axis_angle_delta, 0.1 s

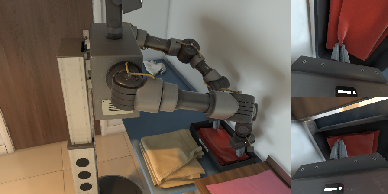R 646 -176 43, 21 4 -98, -97 -15 -21, 4. L 615 33 42, 21 3 -98, -97 -14 -21, 6. Base. Camera -15 -912 924, 18 81 -56, 98 -18 5

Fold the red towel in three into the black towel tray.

right position: 0.0 0.0 -0.1; rotation: -0.16 0.98 0.10 0.2; gripper: 0.0
left position: 0.0 0.1 0.0; gripper: 0.7
base: 0.0 0.0 0.0
